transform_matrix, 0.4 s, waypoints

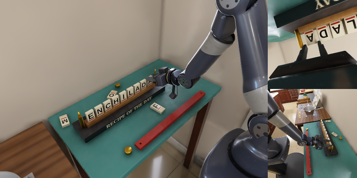R 579 -53 107, 91 -1 -42, 2 100 3, 38. Camera 83 506 626, 59 -52 -62, -68 -73 -3
matrix: -0.423 0.023 0.906 0.579 0.034 0.999 -0.010 -0.053 -0.905 0.026 -0.424 0.107; gripper: 0.038

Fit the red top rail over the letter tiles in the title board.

matrix: -0.494 0.122 0.861 0.543 0.247 0.969 0.004 -0.028 -0.834 0.215 -0.509 0.128; gripper: 0.048
